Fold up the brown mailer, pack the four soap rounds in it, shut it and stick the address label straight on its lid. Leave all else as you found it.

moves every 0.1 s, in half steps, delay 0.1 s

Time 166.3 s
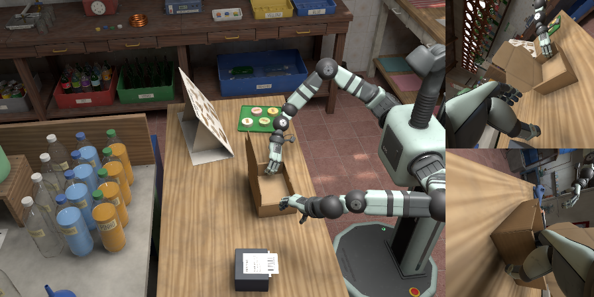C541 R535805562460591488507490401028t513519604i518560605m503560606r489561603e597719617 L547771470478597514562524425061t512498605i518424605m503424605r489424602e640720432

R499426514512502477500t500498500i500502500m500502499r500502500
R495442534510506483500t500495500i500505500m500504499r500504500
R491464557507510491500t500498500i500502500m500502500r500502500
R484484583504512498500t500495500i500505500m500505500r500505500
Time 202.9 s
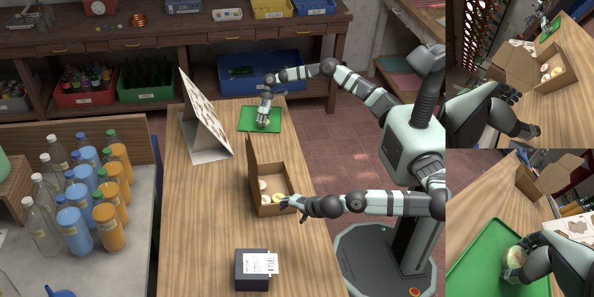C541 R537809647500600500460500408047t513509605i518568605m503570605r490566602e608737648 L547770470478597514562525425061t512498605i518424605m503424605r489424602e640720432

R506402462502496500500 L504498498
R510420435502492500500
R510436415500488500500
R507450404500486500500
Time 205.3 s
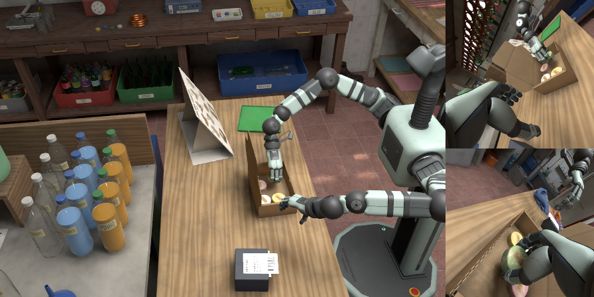C541 R539800543499600500508501400047t513509605i518567605m504570606r490566602e592722599 L547771470478597514562525425061t512498605i518424605m503424605r489424602e640720432

R502538502
hold
hold
hold
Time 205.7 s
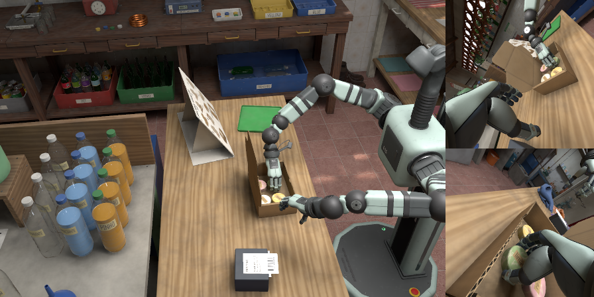C541 R539809543498600500508500400047t513509605i518567605m504570605r490566602e590727598 L547771470478597514562525425061t512498605i518424605m503424605r489424602e640720432

hold
hold
R502498504
R503500506t501518498m500493499r500498500
hold
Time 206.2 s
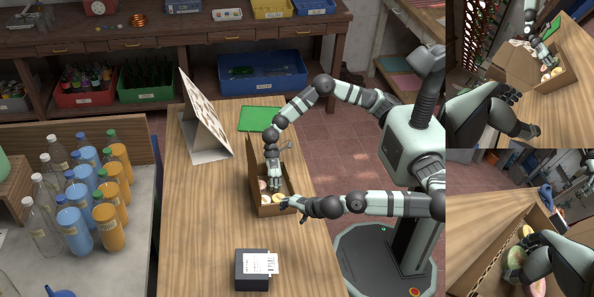C541 R539809543498600500508501400047t513509605i518567605m504570605r490566602e590727598 L547771470478597514562525425061t512498605i518424605m503424605r489424602e640720432

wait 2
Rt500509499i500496499m500497499r500499500
Rt499500500i500499500m500499500r501500500
Rt500499500i500501500m500501500r500501500
Rr500501500
Rt500499500i500501500m500501500r500502500
Ri500501500m500501500
Rt500495500i500506500m500505500r500505500
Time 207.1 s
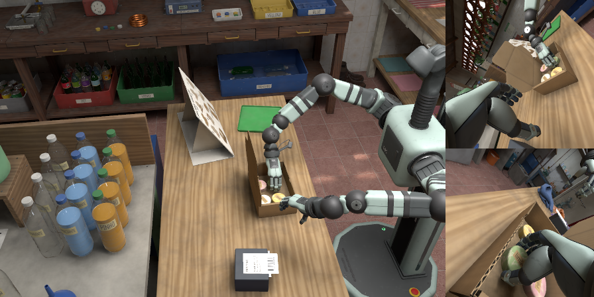C541 R539809544498600500508501400051t513507605i518569605m503572605r490568602e590727598 L547771470478597514562525425061t512498605i518424605m503424605r489424602e640720432

Rt500494500i500508500m500507500r500510500
hold
Rm500502500
R502472502t500498500i500503500m500501500r500503500
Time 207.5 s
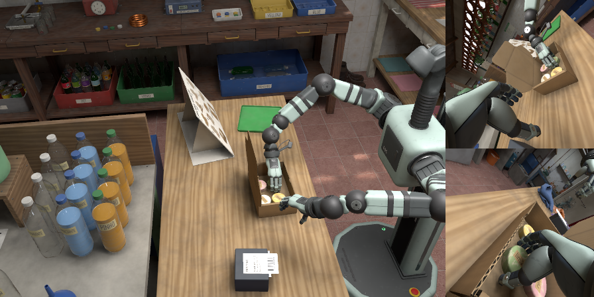C541 R539809544498600501508501400063t513501605i518577605m503578605r490577602e590727598 L547771470478597514562525425061t512498605i518424605m503424605r489424602e640720432

R504428502
R506400505t500498500m500501500r500502500
R507398509498504502500
R504408516496512502500t500501500i500499500r500499500
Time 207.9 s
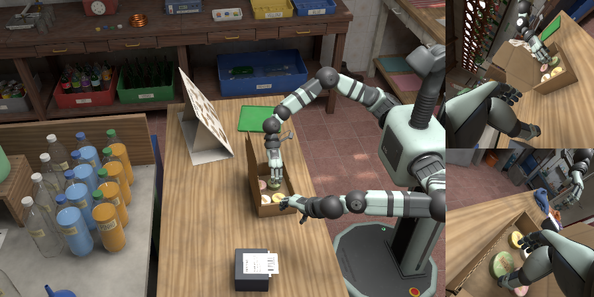C541 R540794544498600500508500400067t513499605i518579605m503579606r489580602e593720600 L547771470478597514562525425061t512498605i518424605m503424605r489424602e640720432

R502422526494522501500t500501500r500499500e531462539
R499436534492528503500t500503500i500498500m500497500r500498500
R498444540489534505500t500503500m500499500r500498500
R498450540489536505500t500508501i500496501m500497500r500496500
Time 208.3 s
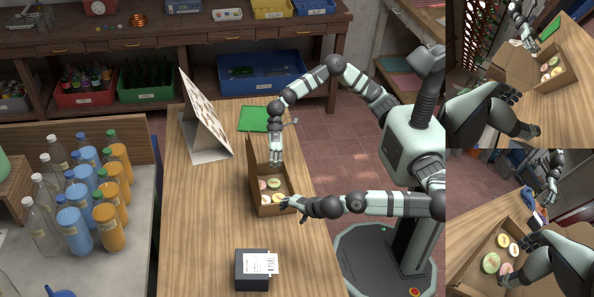C541 R539779549495600496490495401064t513501605i518578605m503578605r490579602e601711607 L547771470478597514562525425061t512498605i518424605m503424605r489424602e640720432

R498452540490536503500t500501500i500498500r500498500
R498452540490536503500t500503500i500496500m500495500r500496500
R498452542489538505500i500498499
R498452542489538505500i500497500m500495500r500496500
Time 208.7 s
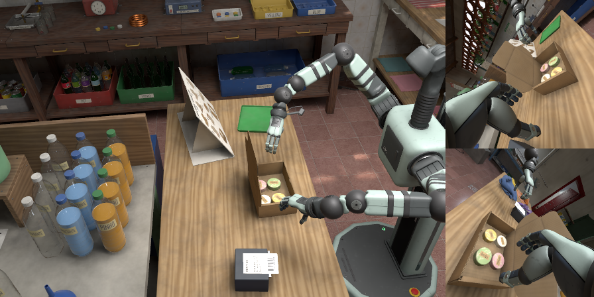C541 R539768558490599490464487408056t513505605i518574606m503574606r490575602e610704616 L547771470478597514562525425061t512498605i518424605m503424605r489424602e640720432

R498452540489536505500t500502500i500497500
R499462530492528503500t500503500m500499500
R501482516496514502500t500499500i500499500m500499500
hold
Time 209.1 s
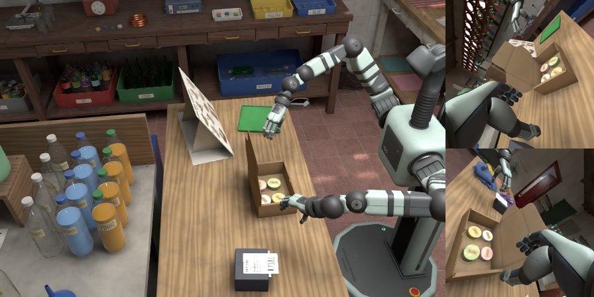C541 R538760565484598486444479419050t513507605i518571605m503571606r490572602e619699623 L547770470478597514562525425061t512498605i518424605m503424605r489424602e640720432

Rt500505500i500496500m500498500
R502498500t500499500i500500499m500500499
Rt500500499i500499500
Rt500499499i500502500m500501500
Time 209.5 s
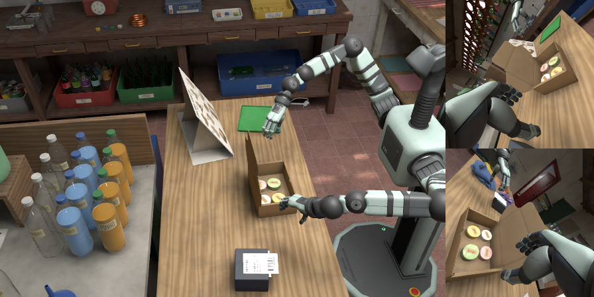C541 R538760565484598486444480420049t513508605i518569605m503570605r490572602e620699623 L547771470478597514562525425061t512498605i518424605m503424605r489424602e640720432

R504498500
Rt500501500
hold
R502498500
hold
R500494498498502500500t500501500i500499500m500498500r500498500 L502500504498500500500t500499500i500502500m500502500r500501500
R485480485496514502500t500505500i500497500m500499500 L500508522494510497500i500501500m500501500r500502500
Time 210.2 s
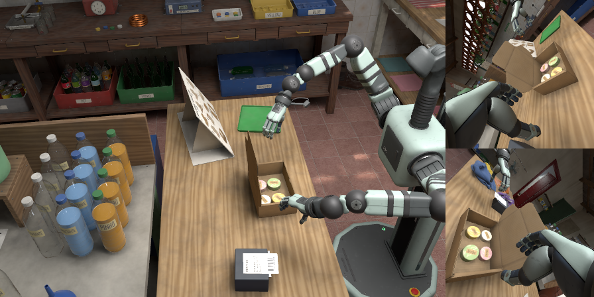C541 R538760564484598486444480420049t513508604i518570605m503571605r490572602e620699623 L547771470478597514562525425061t512498605i518424605m503424605r489424602e640720432

R469462471492528503500t500502500i500498500m500499500r500499500 L498516544490520495500t500494500i500503500m500502500r500505500
R459454462489534505500t500503500m500499500r500498500 L497522554488524495500t500498500m500503500r500502500
R459454462489536505500t500507500i500496500m500497500r500496500 L497522554488524495500t500496500i500505500m500505500r500504500
R460452460489536505500t499502500i500498500r500497500 L497522552490524495500t500496500i500505500m500505500r500504500
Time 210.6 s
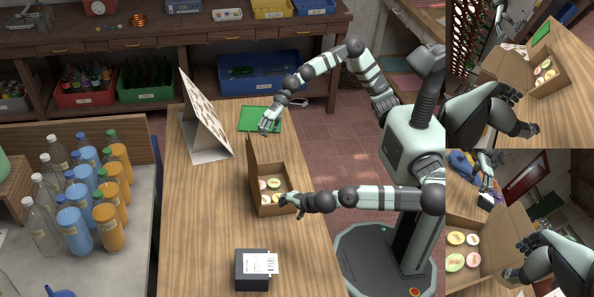C541 R532753559480597484432475431045t513511604i518568605m503569605r490570602e619697617 L546774477483598510553518417055t513494605i517426605m503426605r489427602e634718437

R462452460489536505500t500503500i500498500m500499500r500497500 L497520552490524495500i500505500m500505500r500505500
R461452462490536503500t500508499i500495499m500497499 L499520554488524495500t500496500i500504500m500504500r500504500
R461454462490534503500t500501500i500497500m500497500r500497500 L499520554488522495500t500496500i500505500m500505500r500504500
R461460464491532505500t500502500m500498500 L497522552488522495500t500496500r500503500
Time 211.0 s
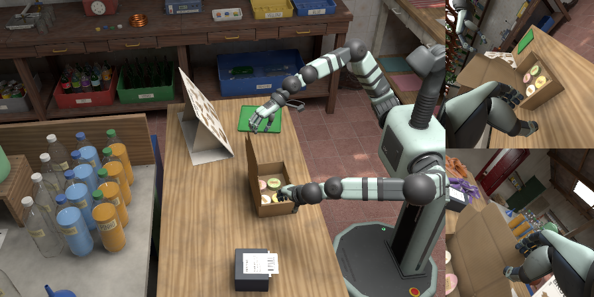C541 R522743550473595483417468454037t513516604i518565605m503567605r490566602e618695605 L545779488488599505538509408046t513490605i517432605m503432605r490432602e625716445

R465466467491530505500t500505499i500496500m500497500r500498500 L498524548490522495500t500496500i500503500m500503500r500503500
R474484473494524503500t500498500i500499500m500498500 L499530536492518497500t500499500
R484504482496518504500 L502536524494510497500t500494499i500504499m500503499
R493526491498510502500i500502500 L503540512498504500500t500498500i500501500m500501500
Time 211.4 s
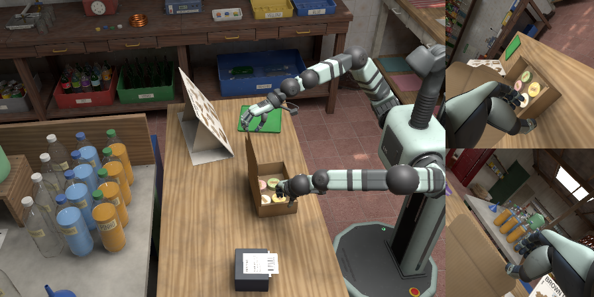C541 R514736543467593484410464475029t513520604i518561605m503563605r490564603e615696593 L544784497492600499524501403038t513486605i517436605m503436605r490436602e618716454

R500540498498504500500 L501540506500502500500t500496500i500502500m500501500
R504548502 L502526502t500501500i500499500m500499500
R504546502 Li500499500
R504530502
